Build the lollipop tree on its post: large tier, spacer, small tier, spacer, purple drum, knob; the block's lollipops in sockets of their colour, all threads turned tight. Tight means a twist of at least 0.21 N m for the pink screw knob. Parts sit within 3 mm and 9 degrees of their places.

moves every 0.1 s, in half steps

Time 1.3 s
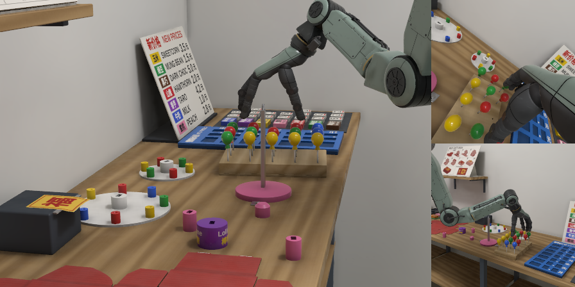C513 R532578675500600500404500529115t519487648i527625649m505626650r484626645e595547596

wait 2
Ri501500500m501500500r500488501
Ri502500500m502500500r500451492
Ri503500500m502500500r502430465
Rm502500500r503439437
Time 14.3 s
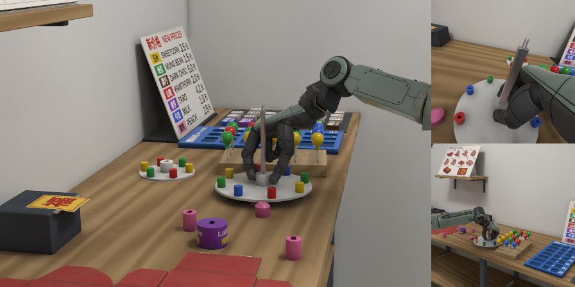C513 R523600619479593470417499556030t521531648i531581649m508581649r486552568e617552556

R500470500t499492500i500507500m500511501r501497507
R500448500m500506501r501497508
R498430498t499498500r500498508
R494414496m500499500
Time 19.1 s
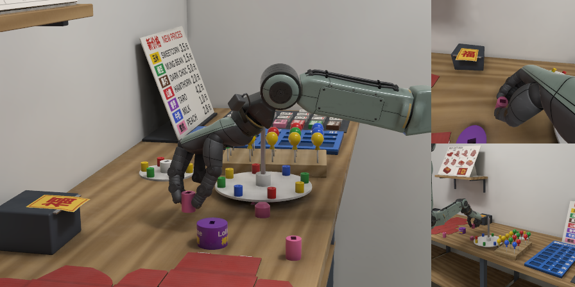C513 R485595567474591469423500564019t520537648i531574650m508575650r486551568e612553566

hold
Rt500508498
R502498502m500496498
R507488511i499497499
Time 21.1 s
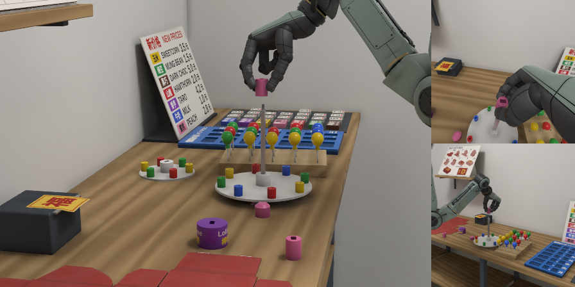C513 R522551619479591465413500550018t519538648i531574649m508575650r486552568e604552573

R504514506t501510498i499496499m500494498
R500512500t501508498m500495498
Ri499497499
Rt500508498m500496499
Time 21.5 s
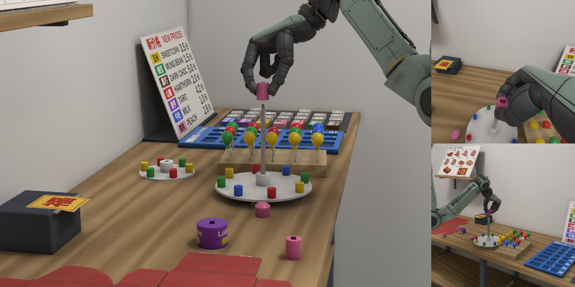C513 R523553620480591465413500550019t520537648i531574650m508575650r486552568e604552572

Rt500507498
R500500500502500500500
R498502498506500498500
R498506496508502497500
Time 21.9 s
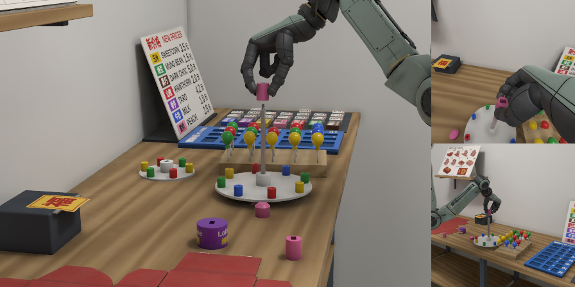C513 R523554620481593467414500550019t520537648i531574649m508575650r486552568e604552572

R500514494508502499500
R502520496506502498500t500509498m499495498
R502524500
R500528500
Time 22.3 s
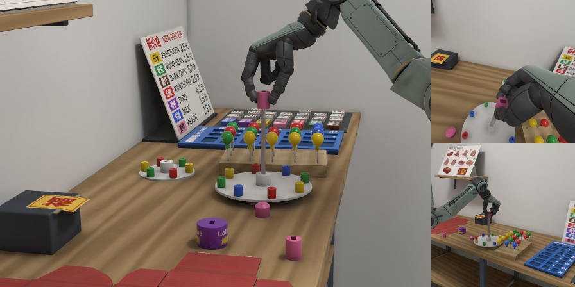C513 R523558619481594471414499551019t519537648i531574649m508575650r486552568e607553568

R498534500
R498542500
R500560500
R500576500
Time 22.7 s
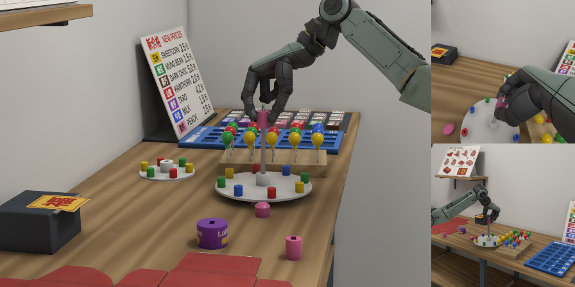C513 R523570619481594471414499551019t520537648i531574649m508575650r486552568e610553564

R500582500i499496499
R500582502t501510497m500495498
R502578500t501512497i499495499m500494498
R502568500
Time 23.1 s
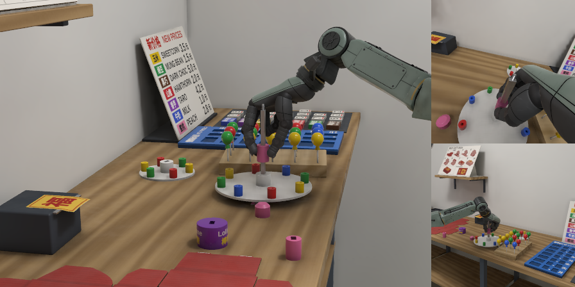C513 R523588619481594470414499551018t520537648i531574650m508575650r486552568e614552559

R500548500
R500526502
R500510500t500508498i499496499m500495498
R500502500t500506498i499497499m500497498
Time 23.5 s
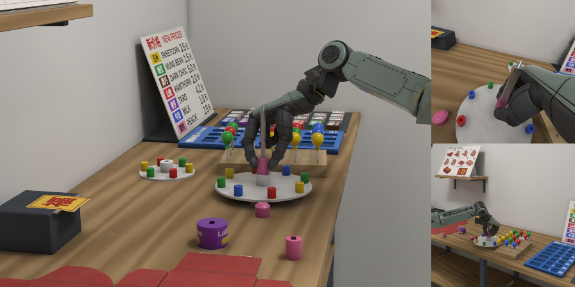C513 R523593619481594471414499551018t520537648i531574650m508575650r486552568e615552558

Rt499507498m500496498
Rt500508498i499496499
Rt500507498i500497499m500496499
R500504500t500503500i500499500m500499500
Rt500499500i500501500m500501500
hold
Rt500499500i500501500m500501500
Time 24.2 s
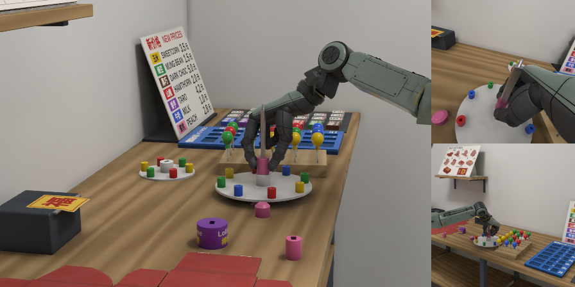C513 R523593619481594471414499551021t520535648i531575650m508576649r486552568e615552558

R500500500t500499500i500501500m500501500
R502496500t500497500i500503500m500504500
R500482500t500493500i500508500m500507500r500499503
R500466502t500490500i500511500m500510500r500499506
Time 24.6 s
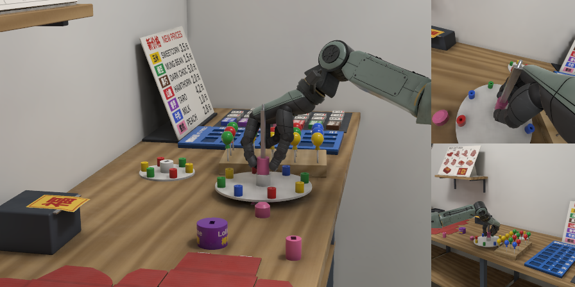C513 R523592619481594471414499551028t520532649i531578650m508580649r486552568e615552558

R500448506t500489500i500512500m500511500r500499506
R499436514r500499506
R499438536r500498505
R501448560498498500500r500498505
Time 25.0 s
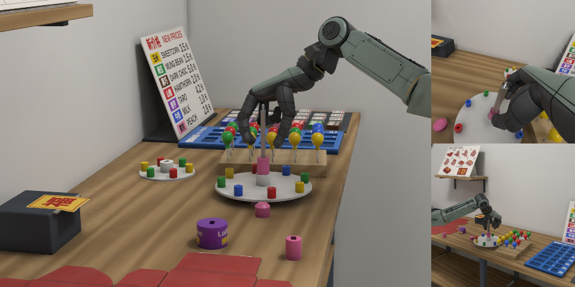C513 R523579623481594471414498551049t520522649i531590650m508590649r486550576e611552562

R500464582498496500500
R499480596498496500500
R498492602498496500500r500500501
R498498602
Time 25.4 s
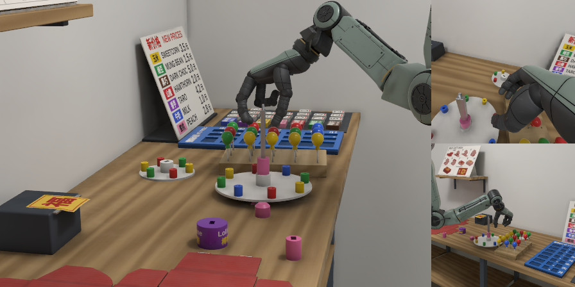C513 R523574643482593469413499549050t520521648i531590650m508590649r486549579e601552580

R490504600498498500500
R479506595498496500500
R462506581500496502500
R445508564
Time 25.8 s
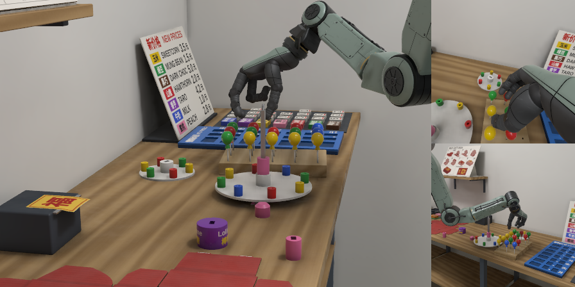C513 R519575664482592466411500546050t520521648i531590650m508590649r486549580e593546599

R425508540500498500500
R410508517
R404508497502498500500
R401508482500496502500
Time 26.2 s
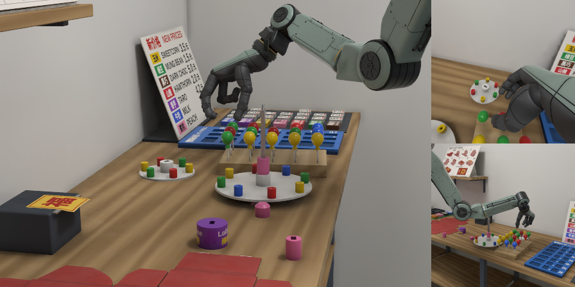C513 R500577670483592465410501544050t520521648i531590650m508590649r486549580e583540608

R400512476
R402518472500498502500
R406532473
R414544475
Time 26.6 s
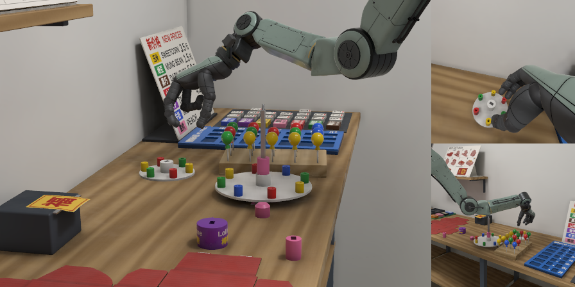C513 R479581665484591463409501542050t520521648i531590650m508590649r486549580e572535611

R437556479502500502500
R461562487
R483552493502500502500
R492534495
